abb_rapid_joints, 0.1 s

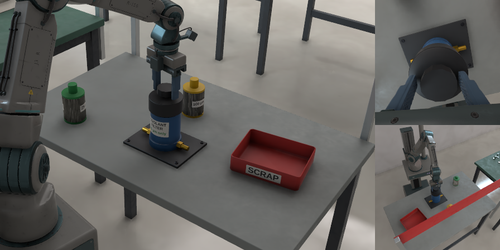R joints -42 29 -45 97 22 63 170, 559 77 184, 0 -1 -100, 1 -100 1, 64. Torso joints 462. Camera -358 -928 959, 59 59 -55, 72 -69 4
MoveAbsJ [-42.0,28.8,-44.8,97.2,22.0,63.1,170.0], vmax, fine, tool0;
g_MoveTo 63.9;
Set_torso [462.3];

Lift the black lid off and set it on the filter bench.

MoveAbsJ [-42.0,28.8,-44.8,97.1,22.0,63.1,170.0], vmax, fine, tool0;
g_MoveTo 23.9;
